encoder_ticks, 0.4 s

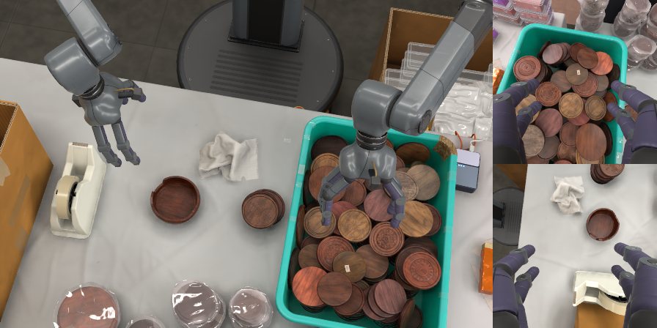R joints 88 50 -84 92 103 -86 33, 688 -197 191, -5 27 -96, 99 17 0, 137, tips 22 -78 176, 22 78 176, -22 78 176, -22 -78 176. L joints 96 58 -96 82 -105 64 -52, 793 334 193, 51 8 -86, 16 -99 0, 124, tips 22 72 176, 22 -72 176, -22 -72 176, -22 72 176. Torso joints 572. Camera 1348 177 1550, -42 -7 -91, -19 98 1
3052,2614,1096,3097,3216,1065,2423,137,22,-78,176,22,78,176,-22,78,176,-22,-78,176,3138,2703,952,2977,856,2771,1453,124,22,72,176,22,-72,176,-22,-72,176,-22,72,176,572

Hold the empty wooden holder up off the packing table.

2967,2722,1132,3193,3244,1305,2640,137,22,-78,176,22,79,176,-22,79,176,-22,-79,176,3124,2688,949,2955,824,2726,1470,125,22,72,176,22,-72,176,-22,-72,176,-22,72,176,572
